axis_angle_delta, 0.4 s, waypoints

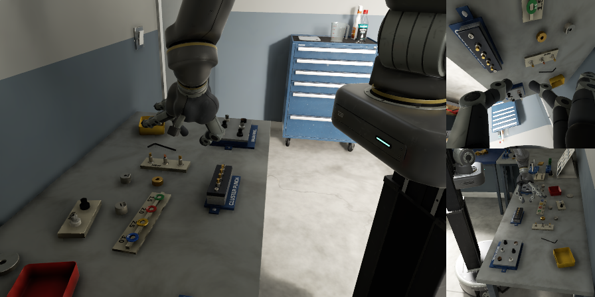R 419 -251 158, -7 -55 -83, 82 -51 27, 33, tips 0 -29 176, 30 118 162, 0 27 178, -30 118 162. Camera 508 483 483, -19 -88 -44, -98 21 2

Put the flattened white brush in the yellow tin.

position: -6.1 -12.7 -0.8; rotation: 0.78 -0.47 -0.42 26.8; gripper: 3.4; thumb: 0.0 0.0 0.0; index: 0.0 0.6 -0.6; middle: 0.0 0.0 0.0; ring: 0.0 0.6 -0.6
